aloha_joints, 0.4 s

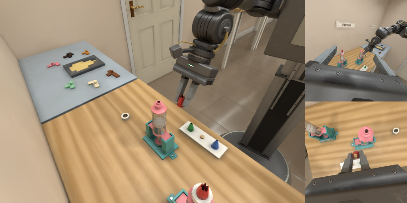R joints 120 36 -119 113 -68 -7 -7, 581 -279 211, 42 -6 -91, -15 -99 0, 20. L joints 70 54 -29 139 -49 -10 -71, 471 137 459, 53 -84 -7, -84 -53 -9, 110. Torso joints 763. Base. Camera 903 -94 536, -54 -52 -67, -66 75 -6
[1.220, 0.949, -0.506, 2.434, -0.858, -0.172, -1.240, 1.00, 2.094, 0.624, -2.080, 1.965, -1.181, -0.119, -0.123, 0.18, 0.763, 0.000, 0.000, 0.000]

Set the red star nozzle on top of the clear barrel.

[1.220, 0.947, -0.507, 2.433, -0.859, -0.172, -1.241, 1.00, 2.122, 0.656, -2.083, 1.733, -1.185, -0.009, -0.359, 0.10, 0.763, 0.000, 0.000, 0.000]
